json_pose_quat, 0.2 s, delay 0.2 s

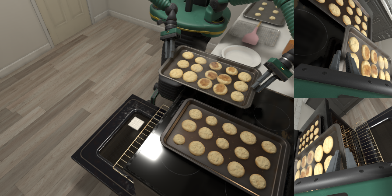R 512 104 672, 67 35 -65, -3 -87 -50, 17. L 517 570 669, 64 -39 -66, 0 -86 50, 17. Base. Camera 1328 465 1330, -56 -35 -75, -52 85 -1
{"right": {"position": [0.512, 0.104, 0.672], "rotation": [0.236, -0.903, 0.106, -0.344], "gripper": 0.017}, "left": {"position": [0.517, 0.570, 0.669], "rotation": [0.246, 0.908, 0.087, 0.328], "gripper": 0.017}, "base": [0.000, 0.000, 0.000]}

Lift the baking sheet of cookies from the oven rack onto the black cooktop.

{"right": {"position": [0.513, 0.157, 0.642], "rotation": [0.236, -0.903, 0.103, -0.343], "gripper": 0.000}, "left": {"position": [0.521, 0.621, 0.640], "rotation": [0.242, 0.906, 0.087, 0.336], "gripper": 0.000}}
